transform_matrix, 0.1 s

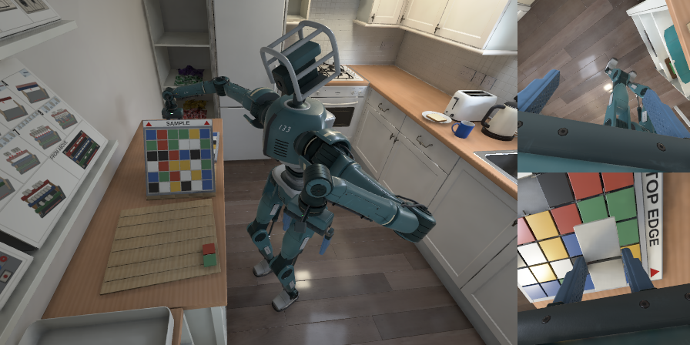R 358 -686 124, -1 0 -100, 90 -44 -1, 46. L 271 401 296, 0 0 -100, 34 -94 0, 110. Base. Camera 622 714 876, -41 -67 -62, -87 50 4
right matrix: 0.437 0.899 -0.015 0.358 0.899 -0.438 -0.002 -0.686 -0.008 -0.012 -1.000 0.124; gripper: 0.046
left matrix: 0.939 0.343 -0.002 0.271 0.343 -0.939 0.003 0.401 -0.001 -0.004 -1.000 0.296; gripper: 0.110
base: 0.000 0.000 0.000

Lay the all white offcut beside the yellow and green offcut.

right matrix: 0.438 0.899 -0.012 0.345 0.899 -0.438 -0.005 -0.699 -0.010 -0.008 -1.000 0.085; gripper: 0.038
left matrix: 0.939 0.343 -0.002 0.271 0.343 -0.939 0.004 0.401 -0.001 -0.004 -1.000 0.296
